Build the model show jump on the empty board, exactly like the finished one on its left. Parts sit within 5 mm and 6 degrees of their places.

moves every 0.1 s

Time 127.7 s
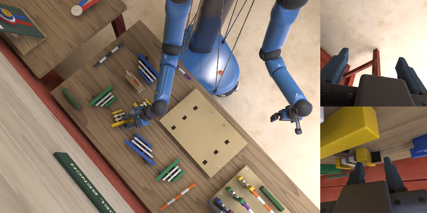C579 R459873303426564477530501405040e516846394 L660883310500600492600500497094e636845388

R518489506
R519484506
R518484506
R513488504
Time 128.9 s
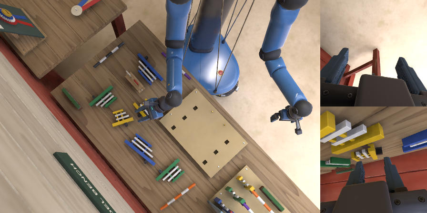C579 R476865312427564476532500405040e520848402 L660883310500600492600500497094e636845388

R508502507500499500500
hold
R500501499
hold
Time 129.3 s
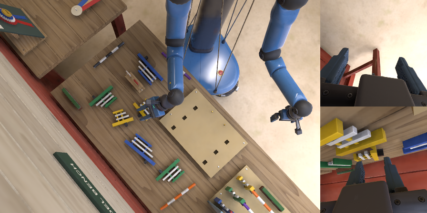C579 R478865313428564475533500405040e520848405 L660883310500600492600500497094e636845388

R499501500
R493506498
R486512496
R481516494
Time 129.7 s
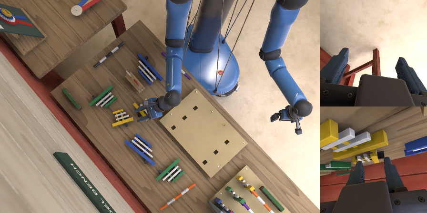C579 R474869311428564475533500405040e520848404 L660882310500600492600500497094e636845388

R480517493
R483515494
R487512496500500500460
R492508498
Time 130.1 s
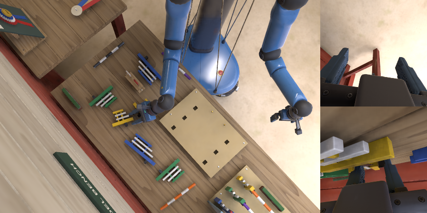C579 R466875309427564475532500405040e519848402 L660883310500600492600500497094e636845388

R496503499
hold
R499500500
R500500500
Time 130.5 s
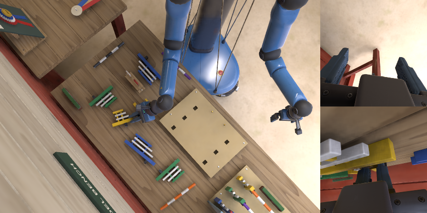C579 R466876309427564475533500405015e518848402 L660883310500600492600500497094e636845388

hold
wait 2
R500496500
R501490500
R503480499498501499500
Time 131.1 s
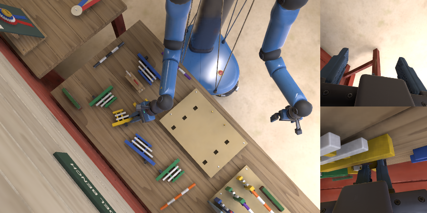C579 R466874308428564475533500405015e518848402 L660883310500600492600500497094e636845388

R509471498495504498500
R524468494488509495500
R539469490481514492500
R547473489477518489500
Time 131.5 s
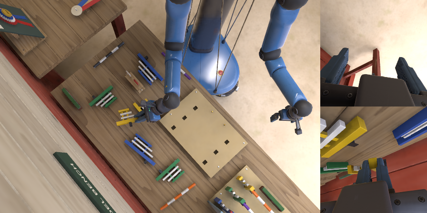C579 R476861306429565473520481404015e520847398 L660882310500600492600500497094e636845388

R549476488475520487500
R550479487475520487500
R550481487475521486500
R551483488475521486500
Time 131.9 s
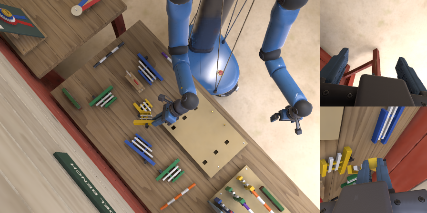C579 R498851301434568469484446417015e525845391 L660883310500600492600500497094e636845388

R551484488475522485500
R550485488476522485500
R549487487477521485500
R549489488478522485500
